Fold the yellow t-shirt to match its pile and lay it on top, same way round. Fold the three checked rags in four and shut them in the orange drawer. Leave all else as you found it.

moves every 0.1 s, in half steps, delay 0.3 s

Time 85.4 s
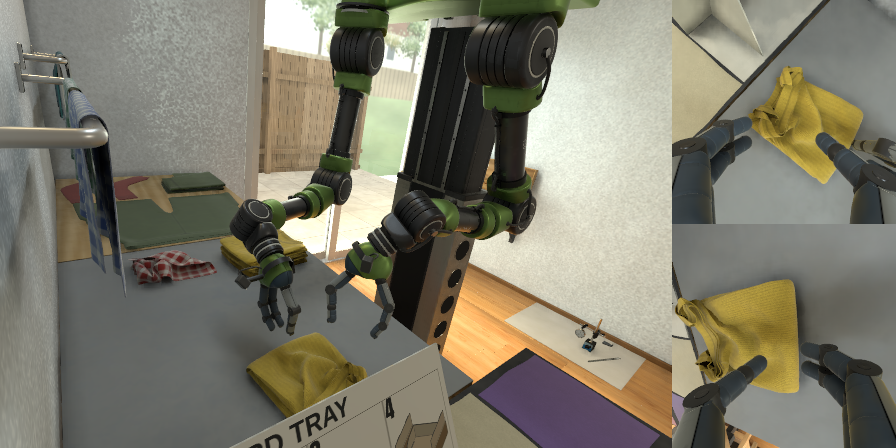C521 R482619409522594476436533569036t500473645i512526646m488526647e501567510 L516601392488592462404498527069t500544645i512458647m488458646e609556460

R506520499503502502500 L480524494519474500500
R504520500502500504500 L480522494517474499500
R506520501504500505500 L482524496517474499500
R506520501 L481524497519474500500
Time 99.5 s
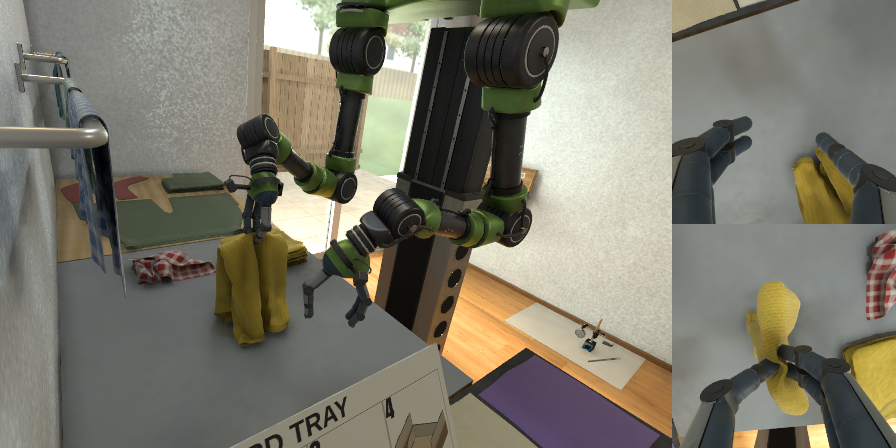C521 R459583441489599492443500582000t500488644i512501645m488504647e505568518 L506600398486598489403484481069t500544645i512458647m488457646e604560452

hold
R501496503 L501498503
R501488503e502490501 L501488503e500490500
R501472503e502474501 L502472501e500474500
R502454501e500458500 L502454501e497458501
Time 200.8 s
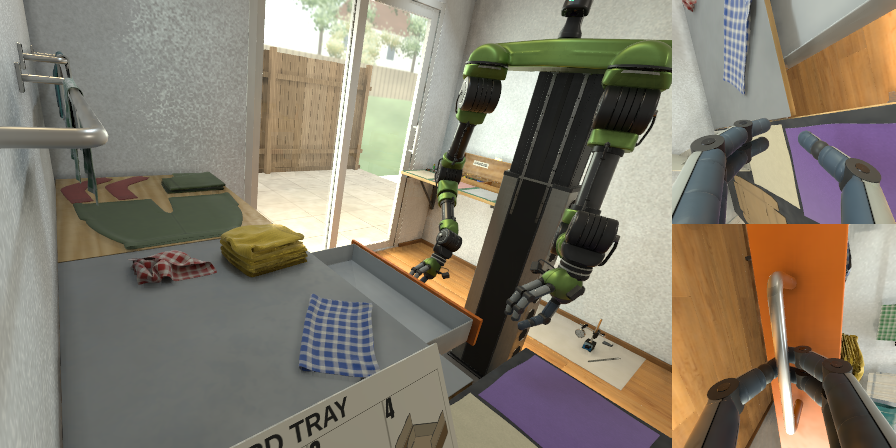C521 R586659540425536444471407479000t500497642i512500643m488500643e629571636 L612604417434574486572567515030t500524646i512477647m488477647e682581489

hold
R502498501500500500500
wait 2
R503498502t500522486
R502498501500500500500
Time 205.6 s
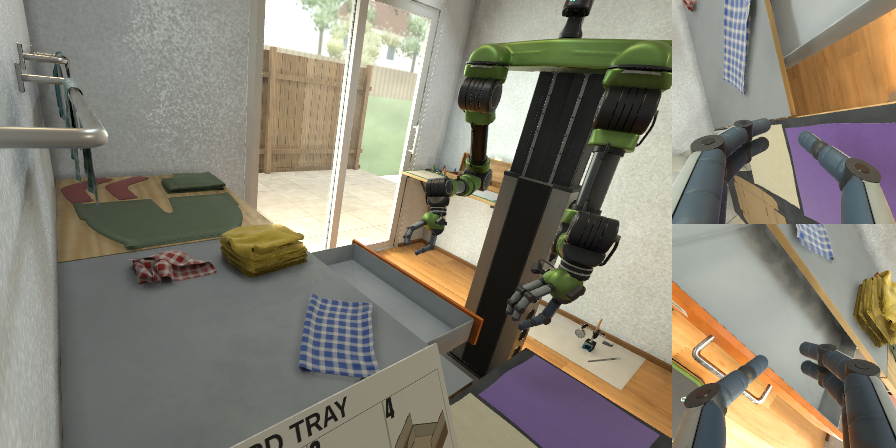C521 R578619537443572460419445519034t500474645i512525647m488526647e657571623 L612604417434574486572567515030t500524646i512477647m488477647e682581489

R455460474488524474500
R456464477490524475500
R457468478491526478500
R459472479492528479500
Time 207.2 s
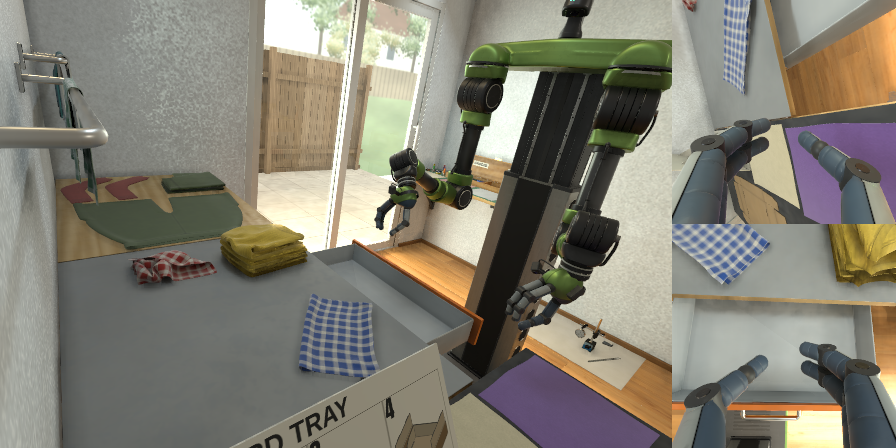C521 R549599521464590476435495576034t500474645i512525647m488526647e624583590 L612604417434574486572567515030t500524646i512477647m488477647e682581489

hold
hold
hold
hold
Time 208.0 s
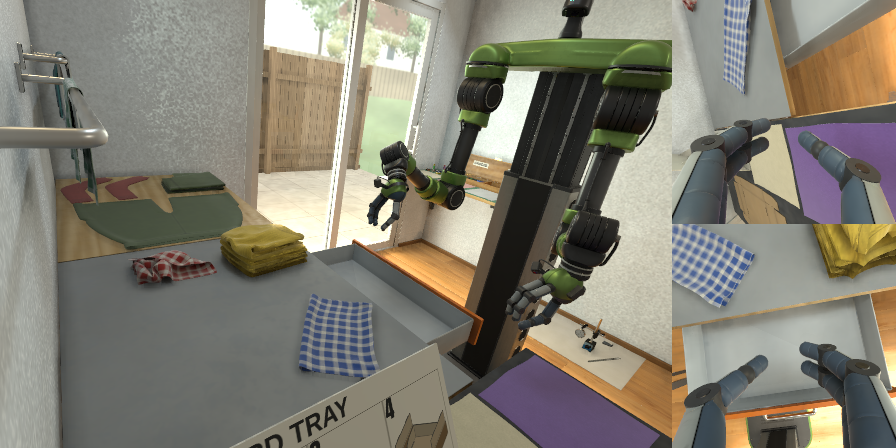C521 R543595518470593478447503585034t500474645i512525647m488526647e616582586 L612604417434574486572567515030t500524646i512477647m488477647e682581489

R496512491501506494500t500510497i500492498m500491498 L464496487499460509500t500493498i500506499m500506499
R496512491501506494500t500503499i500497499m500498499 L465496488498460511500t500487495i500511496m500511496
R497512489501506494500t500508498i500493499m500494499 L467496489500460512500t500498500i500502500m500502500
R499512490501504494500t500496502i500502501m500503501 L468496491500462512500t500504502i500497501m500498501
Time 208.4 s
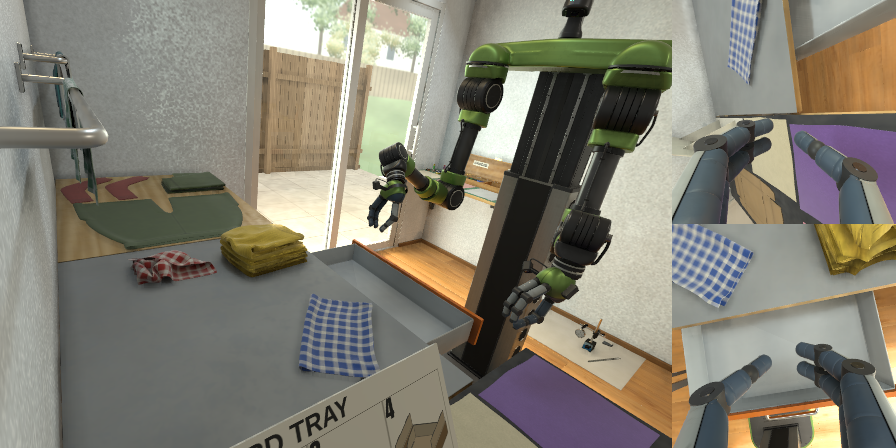C521 R542597517472594479449504586024t500479644i512520646m488520646e615582585 L607604415435571474566570526021t500520645i512481646m488480646e681581490

R499512490503504495500i500503501 L470496495501462513500
R499512490503506495500 L472496496501460513500
R497512489503506495500 L473496497504460512500
R497510489500506496500 L474496500504460512500
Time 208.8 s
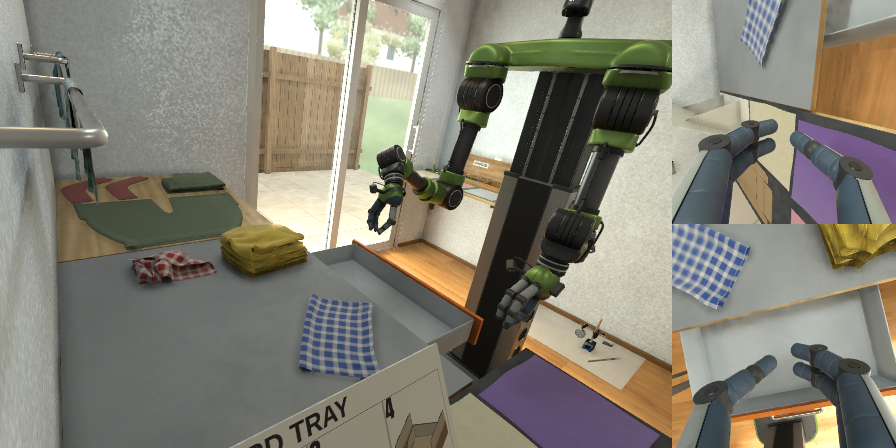C521 R541599515475595481452504588020t500481645i512518646m488518646e614582584 L601603413438567459554574540018t500518645i512483646m488482646e680581490

R497512489500506496500 L475496503506462513500
R499512490501506494500 L476498504506462513500
R500512488503506495500 L479500508506462513500
R500510488503506495500 L480500509506462513500
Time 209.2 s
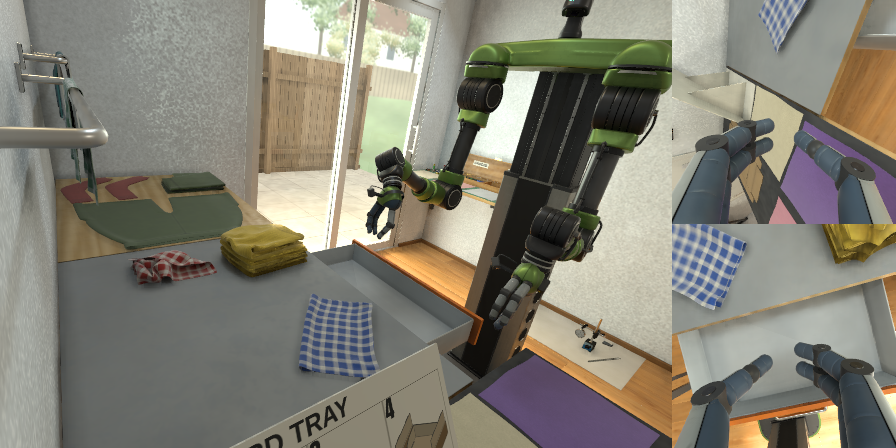C521 R541601513477596483455505589024t500479646i512520646m488520646e612581582 L597603412445564447538576553021t500520645i512481646m488481646e679581490

R500510488501504494500 L480502513508462514500
R499510490501504494500 L482502514509462515500
R499512490501506494500 L482502517510462514500
R500510488 L483502520512462515500
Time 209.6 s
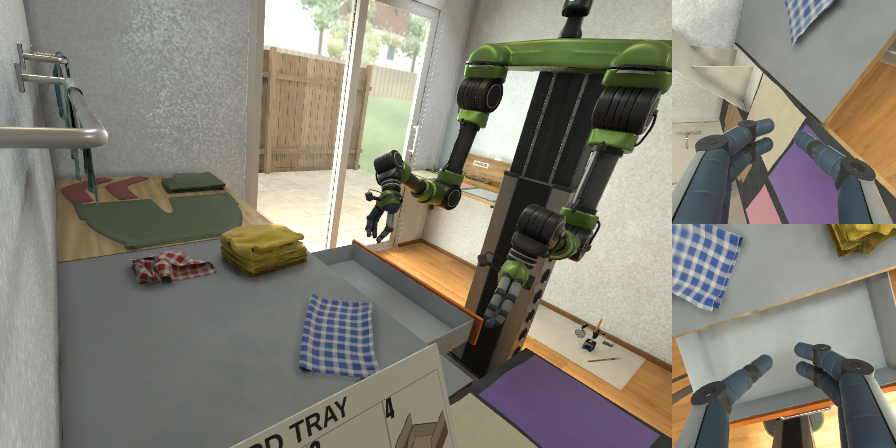C521 R541604511480597486458505591024t500479646i512520646m488520646e611581581 L593603413453563438519576562021t500520645i512481646m488481646e678581491

R500510488502506497500 L483504523513462513500
R500510488502506497500 L484506525513462513500
R500510488503506495500 L485508528513462513500
R500510488503506495500 L485508531515462514500
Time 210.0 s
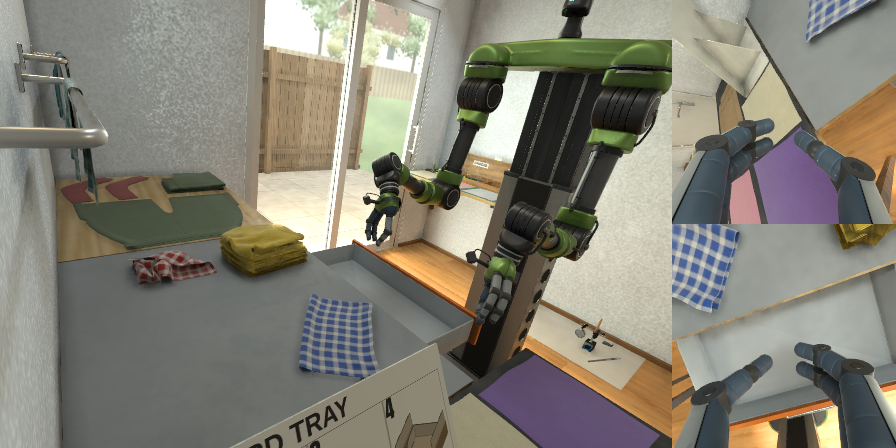C521 R540606509483598487461505592024t500479646i512520646m488520646e610581580 L590604416463564432498572569021t500520645i512481646m488481646e677581492

R500510488501504494500 L486508534515462514500
R502510489501506494500 L487510536518464513500
R502512489501506494500 L487510539518464513500
R502510489502506497500 L488512542519464514500
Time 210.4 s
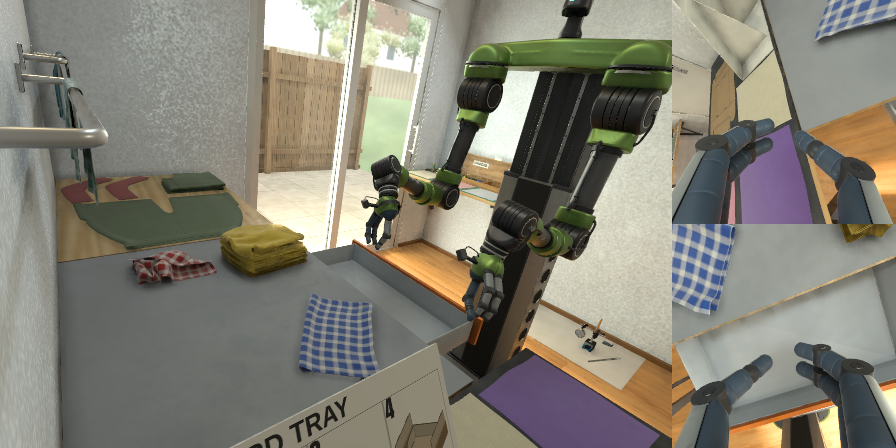C521 R540608507485598490464504593024t500479646i512520646m488520646e608580578 L588606420474567431477566572021t500520645i512481646m488481646e676581492

R503510488502504497500 L487512544519464514500
R503510488502504497500 L486514548520464513500
R503510488503506495500 L485514550521464511500
R500510488503506495500 L485514554523464512500
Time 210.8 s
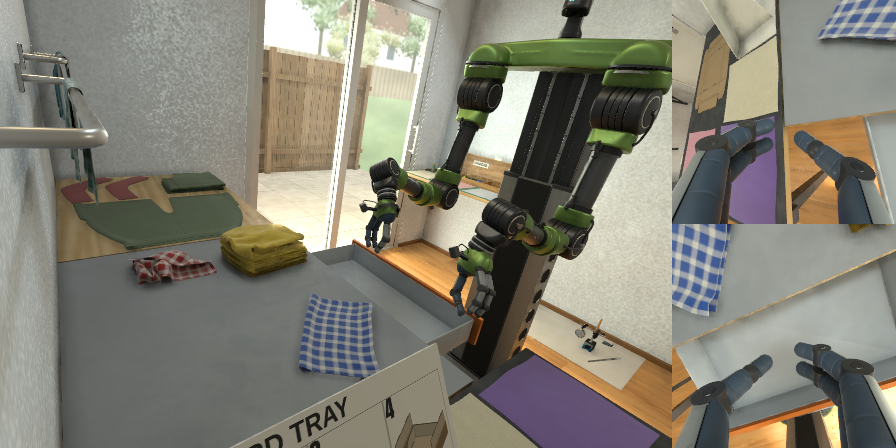C521 R540610505488599491468504595024t500479646i512520646m488520646e607580577 L586608427483573433457555571021t500520645i512481646m488481646e675581493

R502510489503506495500 L485514557523464512500
R502510489502506497500 L486516560523466512500
R503508488502506497500 L485516561524466510500
R503508488503506495500 L486514564526466512500
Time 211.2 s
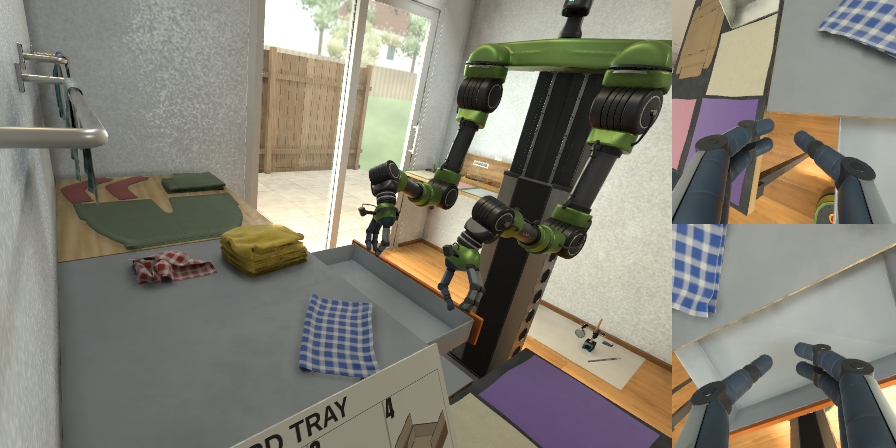C521 R540612503491599494471503596024t500479646i512520646m488520646e606579575 L583611436491580440439543566021t500520645i512481646m488481646e674581494

R503508488 L485514566527466510500
R503510488501504494500 L484514568529466511500
R505510489500506496500 L482514569530466509500
R503510488502506497500 L483512572530466509500
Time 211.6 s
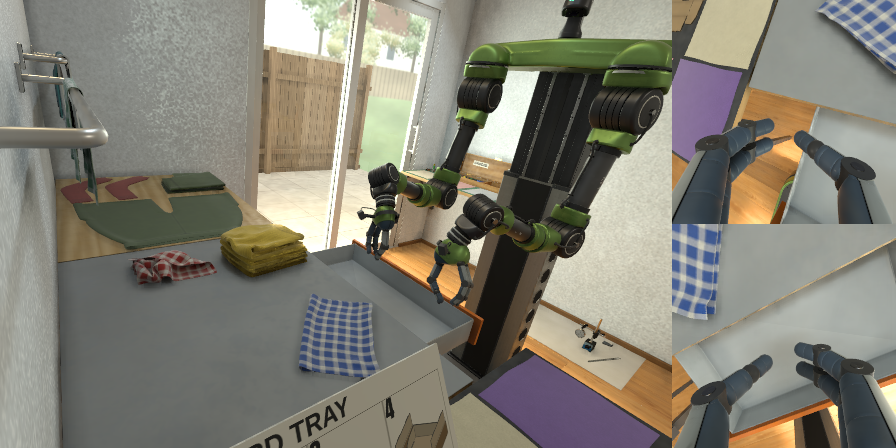C521 R541613500493600496474502597024t500479646i512520646m488520646e604579574 L581613447497587451424530558021t500520645i512481646m488481646e673581495

R505510489502506497500 L483510576530468509500
R503508488503504495500 L482510578530468509500
R505508489503504495500 L481508580531468507500
R503508488503506495500 L481508580533468507500
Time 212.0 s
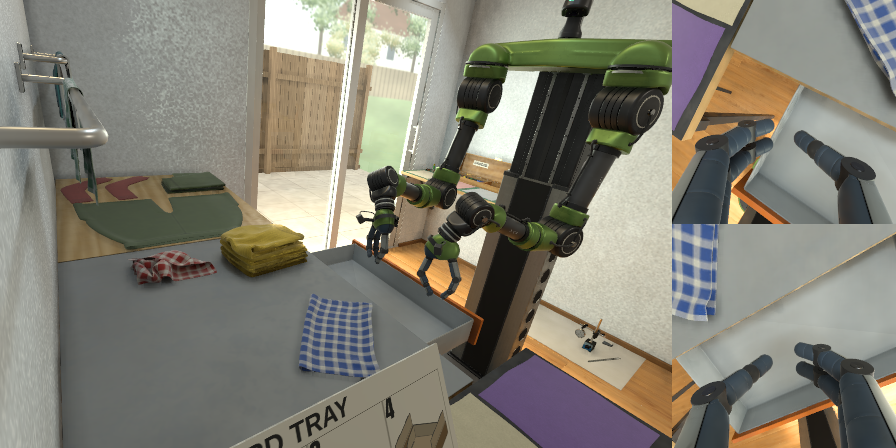C521 R541615498496600497477502597024t500479646i512520646m488520646e604578572 L577616459501594467412517545021t500520645i512481646m488481646e672581496

R505508489502506497500 L481506583533468507500
R505508489502506497500 L480504584535468505500
R505508489502506497500 L482502581533472504500
L487500558524480503500
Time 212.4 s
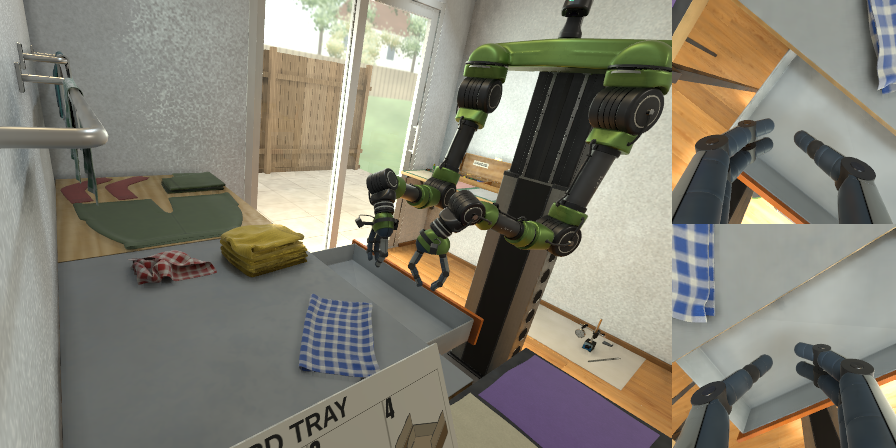C521 R541617496498600499480501598024t500479646i512520646m488520646e602578571 L574618473501599485405506530021t500520645i512481646m488481646e672581497

R502502497
R503500499 L498498511
hold
hold
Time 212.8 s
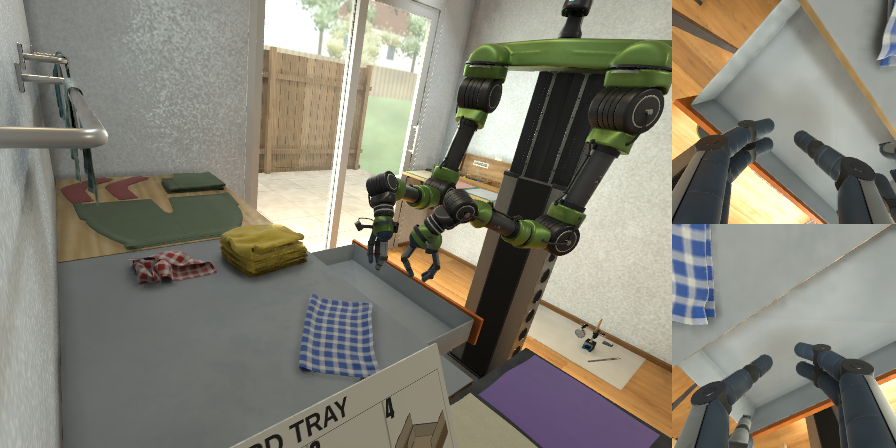C521 R542618495500600500483500598024t500479646i512520646m488520646e602577570 L571618484501600500402501518021t500520645i512481646m488481646e671581498

hold
hold
hold
L504498498
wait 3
L502500501
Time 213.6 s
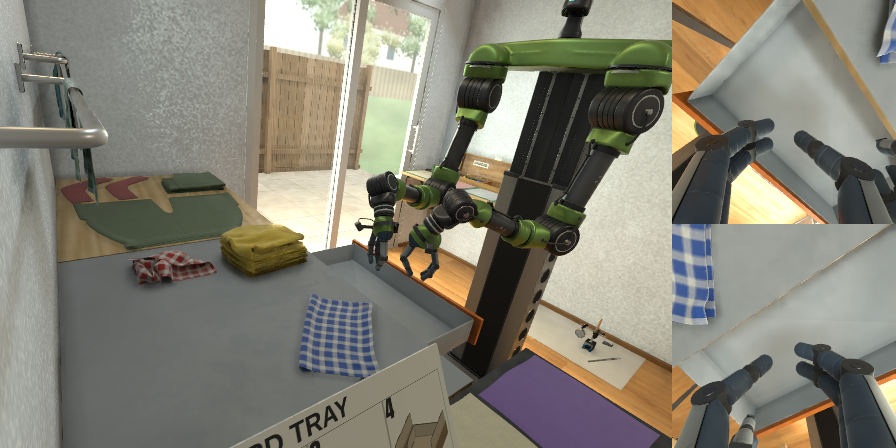C521 R542618495500600500483500598024t500479646i512520646m488520646e602577570 L571618484500600500402500517021t500520645i512481646m488481646e671581498

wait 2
B502498502
B507492507
B514482514
B522473521
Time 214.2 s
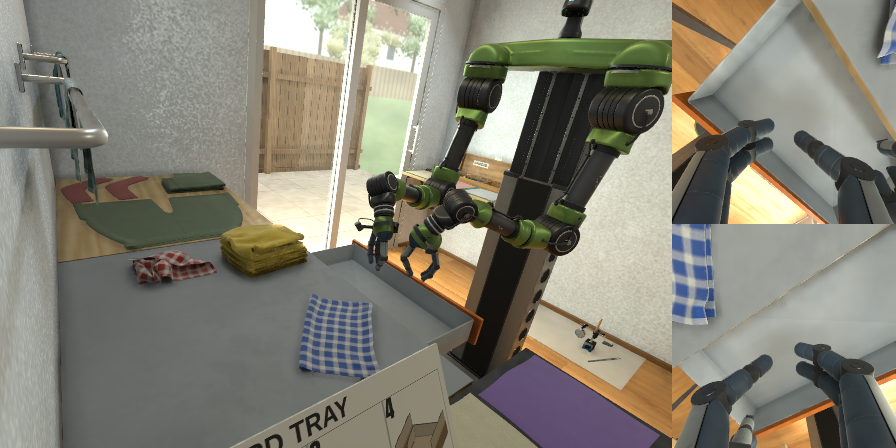C521 R542618495500600500482500598024t500479646i512520646m488520646e602577570 L571618484500600500402500517021t500520645i512481646m488481646e671581498

B530465527
B536458533
B540453537
B542451540
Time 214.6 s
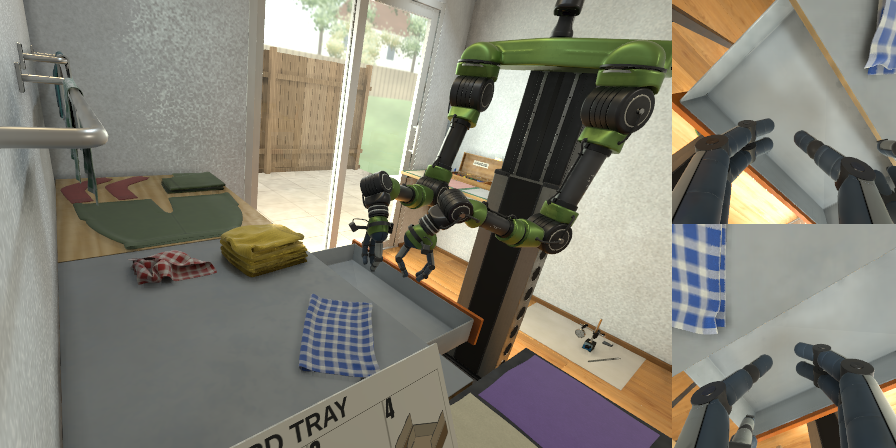C521 R533618490500600500477500597024t500479646i512520646m488520646e588577568 L563618481500600500401500512021t500520645i512481646m488481646e661581501

B544450540
B543450540
B541452538
B537457535
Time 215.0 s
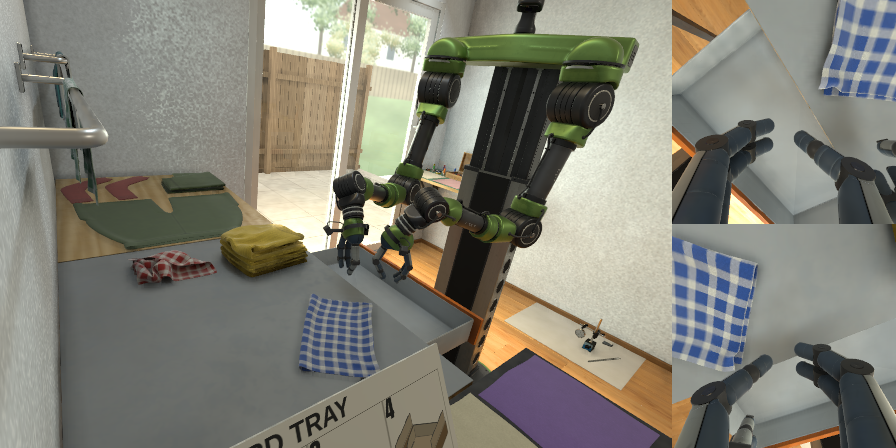C521 R515618480500600500466500594024t500479646i512520646m488520646e561577564 L546618474500600500400500500021t500520645i512481646m488481646e642581506

B533462531
B526469525
B519478518
B511487510
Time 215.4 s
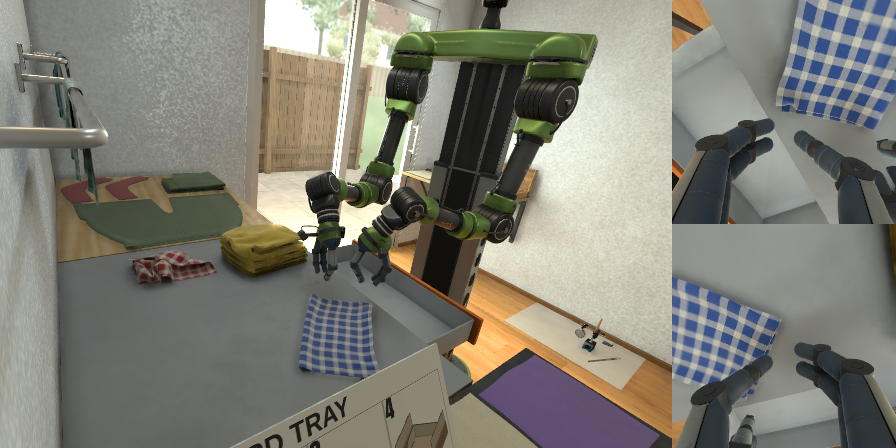C521 R499619469500600500456500590024t500479646i512520646m488520646e537577558 L530618467501600500401501490021t500520645i512481646m488481646e623581508

hold
hold
hold
hold
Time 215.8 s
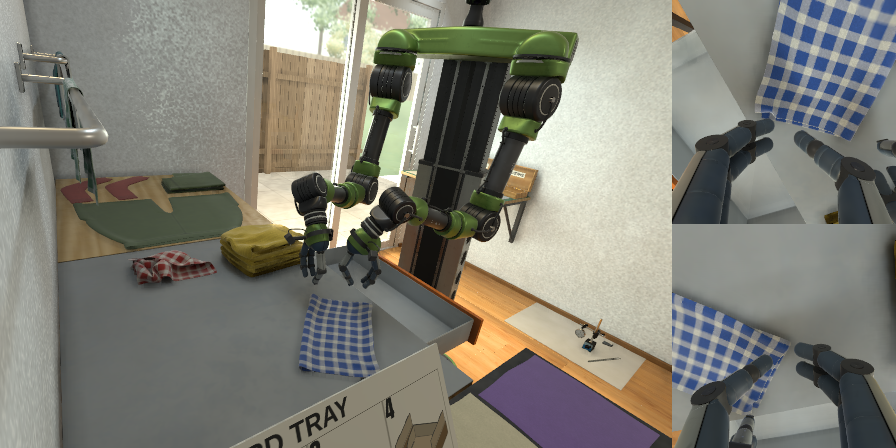C521 R494619465500600500453500588024t500479646i512520646m488520646e529577555 L526618464501600500401501486021t500520645i512481646m488481646e617581508

hold
R501514498 L501512498
R507524497 L506524499
R514532497 L513534499500502500500
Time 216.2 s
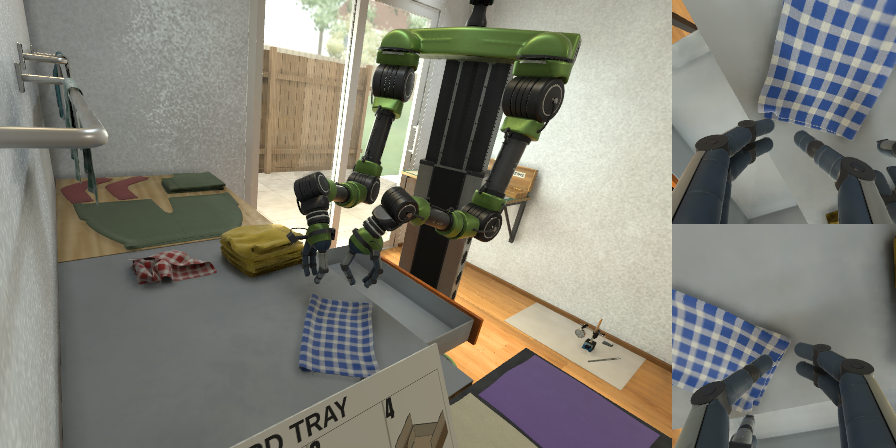C521 R495618465500600500453500588024t500479646i512520646m488520646e529577555 L527618464500600500401500486021t500520645i512481646m488481646e617581508

R514534497 L513536499
R514536497 L512536496
R512536496500498500500 L510536495
R512536496 L509536496499502502500
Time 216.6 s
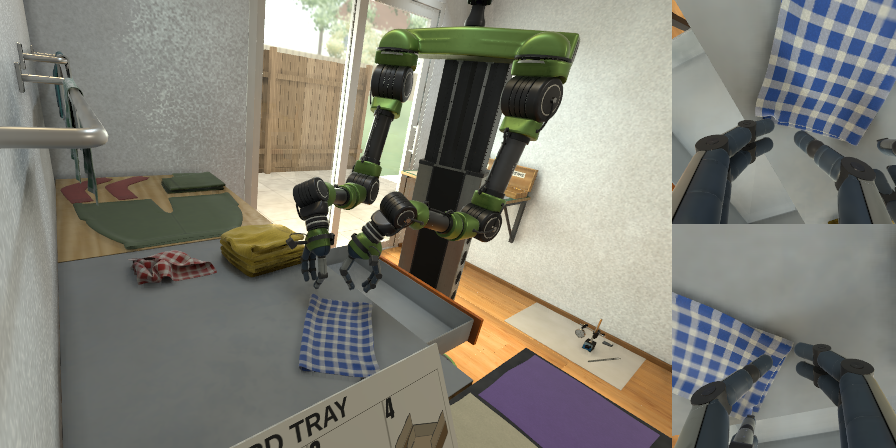C521 R496623465500600500453500588024t500479646i512520646m488520646e529577555 L527623463500600501401501487021t500520645i512481646m488481646e618581509

R510536495 L509536496
R512536496 L511536497
R512532496 L511534497500502500500
R509522496 L508524498
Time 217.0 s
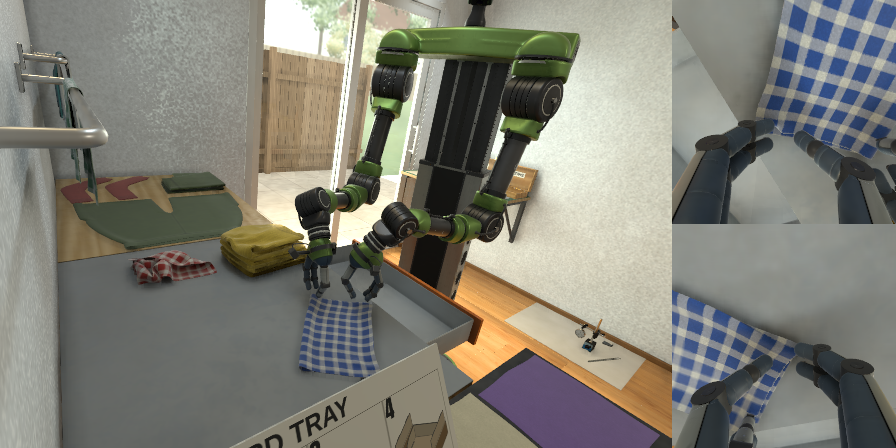C521 R498629463500600500453500588024t500479646i512520646m488520646e530578555 L529629462500600500401500488021t500520645i512481646m488481646e620581509

R506512499
hold
hold
Lt500501500
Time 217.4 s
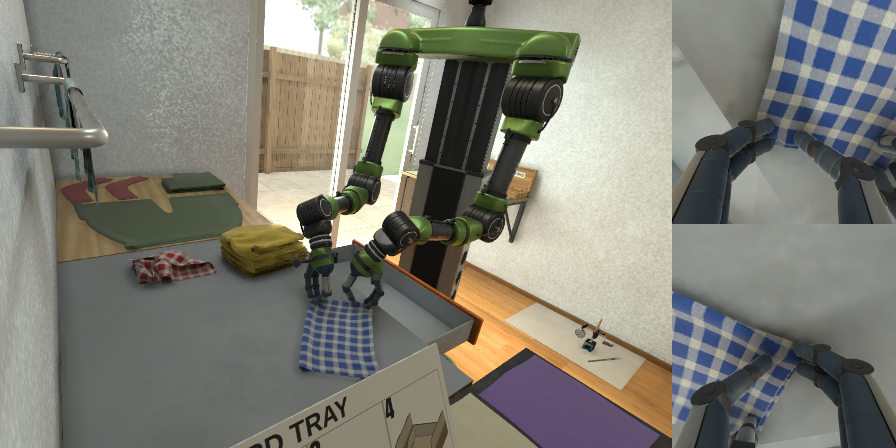C521 R499634463500600500452500588024t500479646i512520646m488520646e530578555 L530634462500600500401500489021t500520645i512481646m488481646e621581509

L502500501
hold
hold
L502502501
hold
hold
hold
R502500501
R502502501 L502502501t500501501
L502504501m500499501
R502504501
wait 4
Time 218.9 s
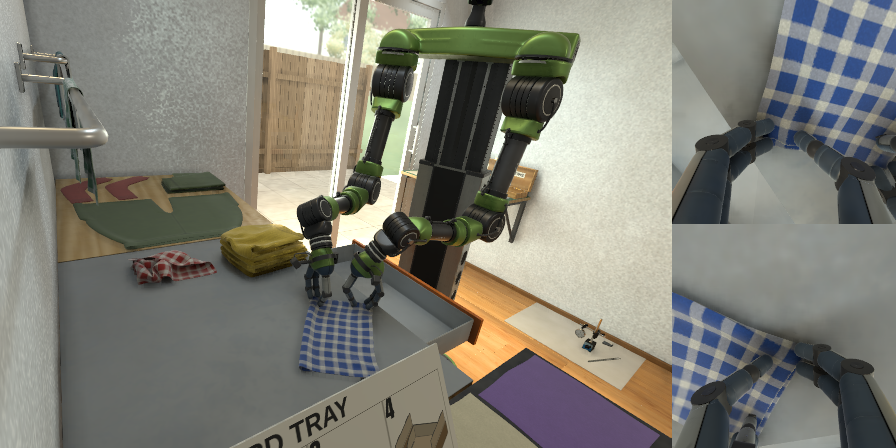C521 R499634463500600500453500588024t500479645i512520646m488520646e530578555 L530634462500600500401500489021t500520646i512481646m488481647e621581509

Lt500502500
hold
L502502501m500498500
Rt500499500i500501501
L502502501
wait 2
Rt500504500i500495500m500496500 Lt500496500i500505500m500504500
L499504502m500505500
Rm500496500 L497504501
R501502503t500504500i500496500m500496500 L497504501t500496500i500505500m500505500
Rt500504500i500496500m500496500 L497504501t500496500i500505500m500505500
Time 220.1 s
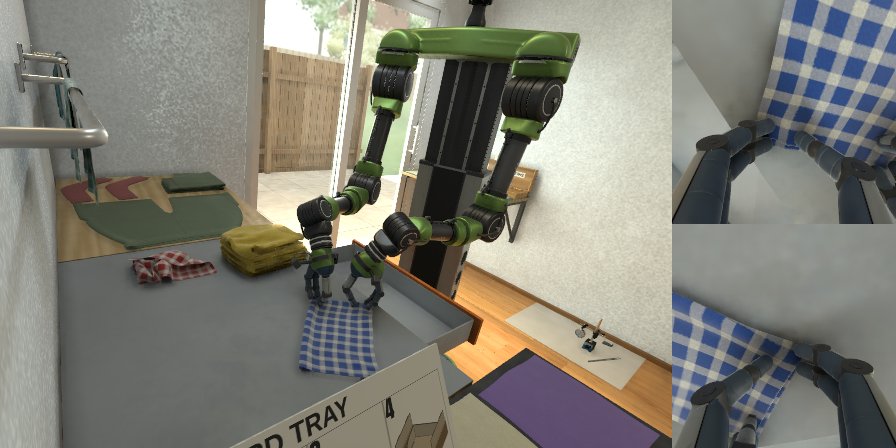C521 R500634463500600500453500588019t500481645i512517646m488518646e530578555 L530634462500600500401500489018t500518645i512484647m488483647e621581509

R501504503i500496500m500496500 L497504501t500496500m500505500
Rt500504500i500496500m500495500 L497504501t500495500i500505500m500506500
Rt500504500i500496500m500495500 Lt500495500i500505500m500506500
Rt500504500i500496500m500495500 L496506502t500495500i500505500m500506500
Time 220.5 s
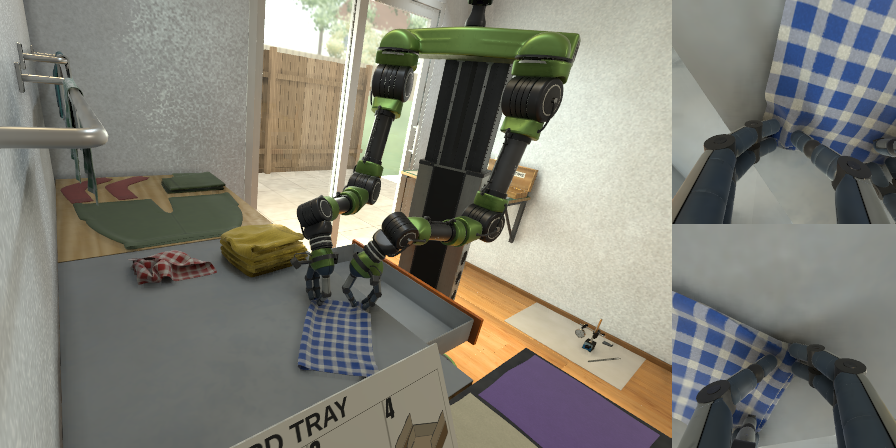C521 R500634463500600500453500588011t500485645i512513646m488514646e530578555 L529634462500600500401500489011t500515645i512488647m488487647e620581509

Rt500504500i500496500m500495500 L496506502t500499500i500506500m500507500
Rt500505500i500496500m500495500 Li500507499m500507499
Ri500496501m500494500 L499504502t500501500i500507499m500507499
Rt500500499i500496501m500494500 Li500507499m500507499
